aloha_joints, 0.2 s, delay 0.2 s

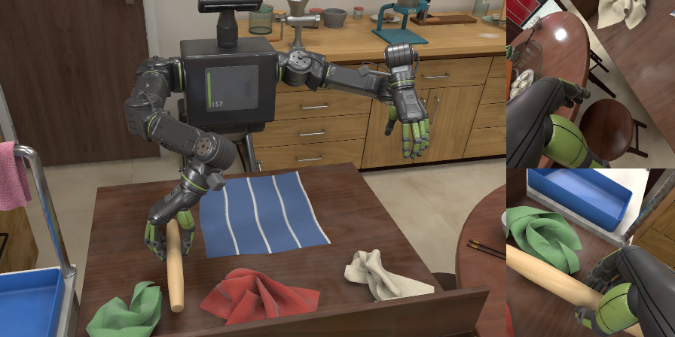R joints 95 10 -86 42 -130 101 -63, 685 -219 849, 26 1 -97, 6 -100 1, 24, tips 16 26 124, 20 66 126, 4 65 125, -13 64 122, -28 63 109. L joints 56 68 -20 112 71 -98 28, 452 380 913, 0 0 -100, -100 0 0, 96, tips 15 12 123, 21 -106 124, 4 -106 125, -13 -107 122, -28 -104 102. Torso joints 218. Base. Camera 1386 -207 1496, -82 18 -54, 20 98 1
[0.971, 1.194, -0.341, 1.949, 1.241, -1.706, 0.481, 1.00, 0.015, 0.012, 0.123, 0.021, -0.106, 0.124, 0.004, -0.106, 0.125, -0.013, -0.107, 0.122, -0.028, -0.104, 0.102, 1.650, 0.177, -1.504, 0.729, -2.277, 1.763, -1.101, 0.25, 0.016, 0.026, 0.124, 0.020, 0.066, 0.126, 0.004, 0.065, 0.125, -0.013, 0.064, 0.122, -0.028, 0.063, 0.109, 0.218, 0.000, 0.000, 0.000]

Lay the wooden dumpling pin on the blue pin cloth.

[0.968, 1.195, -0.340, 1.949, 1.240, -1.704, 0.481, 1.00, 0.015, 0.012, 0.123, 0.021, -0.106, 0.124, 0.004, -0.106, 0.125, -0.013, -0.107, 0.122, -0.028, -0.104, 0.102, 1.649, 0.341, -1.449, 1.116, -2.272, 1.792, -1.154, 0.10, 0.016, 0.046, 0.118, 0.020, 0.054, 0.122, 0.004, 0.062, 0.123, -0.013, 0.061, 0.121, -0.028, 0.063, 0.109, 0.218, 0.000, 0.000, 0.000]
